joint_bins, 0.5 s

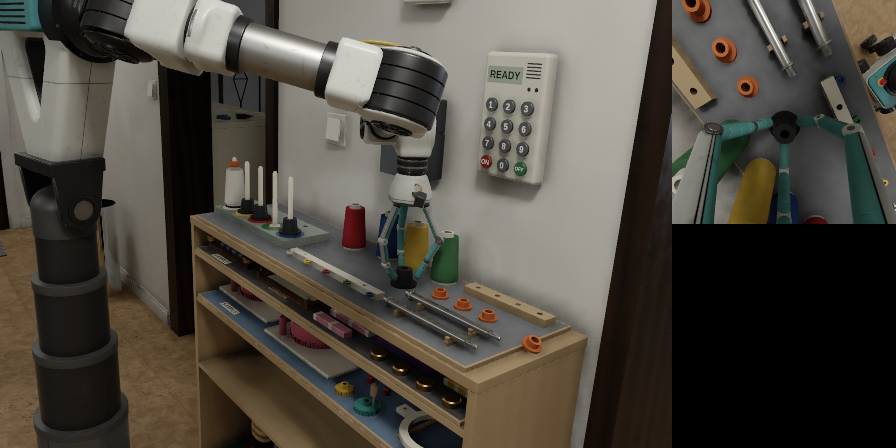R joints 66 61 -86 106 74 -77 -61, 527 -346 37, 0 0 -100, -30 95 0, 39, tips 0 -26 199, 25 14 199, -21 12 200. Torso joints 437. Base. Camera -459 -1007 477, 73 63 -28, 66 -75 3

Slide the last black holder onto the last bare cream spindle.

128 128 128 128 128 128 128 22 128 137 126 117 122 125 139 122 124 128 128 128 128
